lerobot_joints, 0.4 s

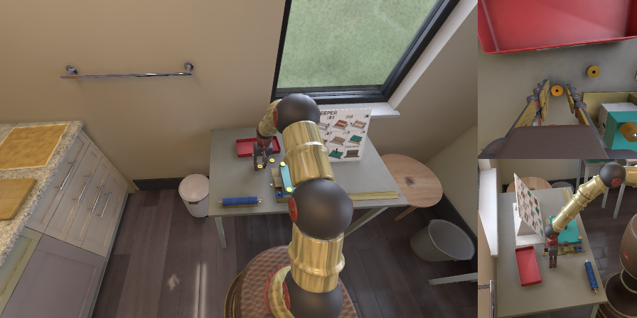R joints 11 35 35 75 0 34 0, 647 -122 22, 0 0 -100, -19 -98 0, 35. Torso joints 267. Base. Camera 52 170 951, 58 -16 -80, -27 -96 0
{"j1.pos": 11.3, "j2.pos": 35.2, "j3.pos": 34.7, "j4.pos": 75.4, "j5.pos": 0.2, "j6.pos": 34.4, "j7.pos": -0.4, "grip.pos": 26, "t1.pos": 267.1, "forward.pos": 0.0, "left.pos": 0.0, "turn_left.pos": 0.0}

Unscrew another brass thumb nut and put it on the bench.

{"j1.pos": 11.4, "j2.pos": 33.6, "j3.pos": 34.3, "j4.pos": 76.2, "j5.pos": 0.2, "j6.pos": 35.7, "j7.pos": 0.5, "grip.pos": 32, "t1.pos": 267.2, "forward.pos": 0.0, "left.pos": 0.0, "turn_left.pos": 0.0}
